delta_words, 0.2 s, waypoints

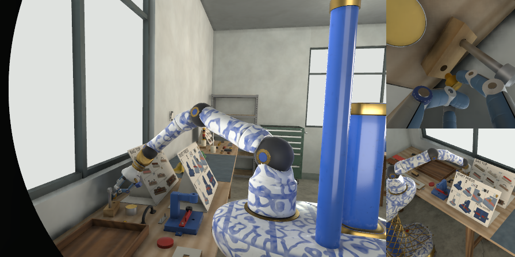R -343 409 1098, -60 80 -9, -79 -60 -12, 20, tips 0 17 123, 17 7 149, -16 7 149. Base. Camera 485, 0 9 100, 100 -2 0

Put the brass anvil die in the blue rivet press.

R up 4 tipaway 0 close 15t500500500i493499498m507499498 B500500500
